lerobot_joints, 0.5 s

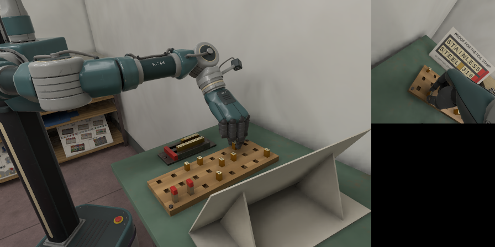R joints 93 22 -95 68 56 -89 93, 709 -123 34, 1 0 -100, 70 -71 1, 0, tips 15 36 125, 16 59 127, 6 43 74, -10 40 66, -21 40 59. Torso joints 547. Camera 738 -672 353, -24 87 -43, 97 23 -9
{"j1.pos": 92.9, "j2.pos": 21.7, "j3.pos": -94.7, "j4.pos": 67.7, "j5.pos": 56.3, "j6.pos": -88.6, "j7.pos": 92.6, "grip.pos": 0, "thumb_x.pos": 15.1, "thumb_y.pos": 35.6, "thumb_z.pos": 125.4, "index_x.pos": 16.1, "index_y.pos": 58.7, "index_z.pos": 126.6, "middle_x.pos": 6.2, "middle_y.pos": 43.2, "middle_z.pos": 74.3, "ring_x.pos": -9.7, "ring_y.pos": 40.4, "ring_z.pos": 66.1, "little_x.pos": -21.0, "little_y.pos": 39.5, "little_z.pos": 59.4, "t1.pos": 547.2}

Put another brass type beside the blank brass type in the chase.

{"j1.pos": 94.1, "j2.pos": 22.2, "j3.pos": -93.9, "j4.pos": 68.9, "j5.pos": 56.8, "j6.pos": -90.2, "j7.pos": 92.2, "grip.pos": 0, "thumb_x.pos": 16.1, "thumb_y.pos": 42.6, "thumb_z.pos": 122.4, "index_x.pos": 17.1, "index_y.pos": 51.6, "index_z.pos": 123.6, "middle_x.pos": 6.3, "middle_y.pos": 43.3, "middle_z.pos": 68.9, "ring_x.pos": -9.6, "ring_y.pos": 40.3, "ring_z.pos": 60.7, "little_x.pos": -21.2, "little_y.pos": 39.6, "little_z.pos": 55.1, "t1.pos": 547.2}
